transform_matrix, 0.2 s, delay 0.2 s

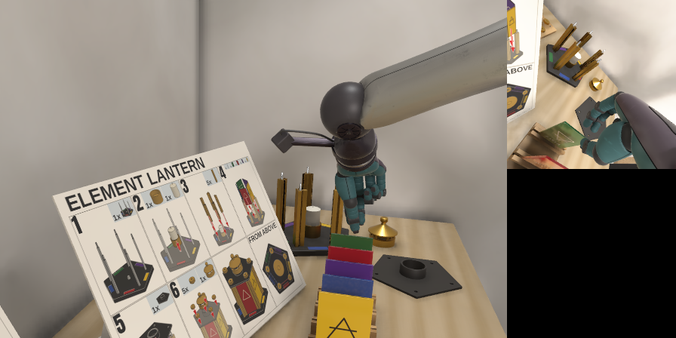R 418 47 966, -18 -5 -98, -1 -100 5, 16, tips 15 31 124, 24 62 125, 6 62 125, -10 40 66, -21 39 60. Base. Camera 432 821 1255, 20 -94 -26, -98 -21 3
matrix: 0.984 -0.014 -0.176 0.418 -0.023 -0.999 -0.045 0.047 -0.175 0.049 -0.983 0.966; gripper: 0.016; thumb: 0.015 0.031 0.124; index: 0.024 0.062 0.125; middle: 0.006 0.062 0.125; ring: -0.010 0.040 0.066; little: -0.021 0.039 0.060
base: 0.000 0.000 0.000

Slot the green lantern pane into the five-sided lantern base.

matrix: 0.984 -0.005 -0.177 0.421 -0.014 -0.999 -0.049 0.042 -0.176 0.050 -0.983 0.933; thumb: 0.015 0.031 0.125; index: 0.024 0.062 0.126; ring: -0.010 0.041 0.066; little: -0.021 0.039 0.059
